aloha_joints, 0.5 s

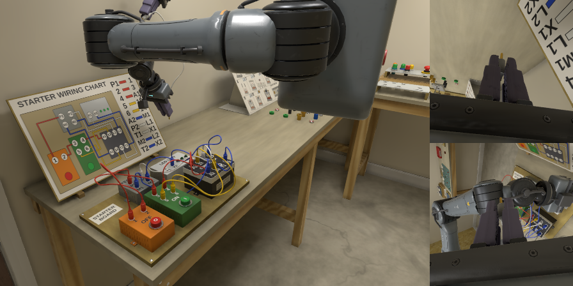R joints 120 38 -102 81 -53 52 -37, 574 -92 1307, 0 75 -66, 29 -64 -71, 10. L joints 87 8 -97 73 -54 13 68, 539 -116 986, -2 -52 -86, 100 0 -2, 10. Torso joints 612. Base. Camera -70 725 1353, 40 -81 -43, -89 -45 0
[1.522, 0.146, -1.698, 1.270, -0.938, 0.233, 1.194, 0.11, 2.091, 0.666, -1.779, 1.406, -0.918, 0.911, -0.653, 0.11, 0.612, 0.000, 0.000, 0.000]

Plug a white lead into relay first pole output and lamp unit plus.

[1.650, 0.373, -1.620, 1.542, -1.042, 0.282, 1.271, 0.00, 1.953, 0.667, -1.678, 1.461, -1.099, 0.724, 0.010, 0.00, 0.611, 0.000, 0.000, 0.000]
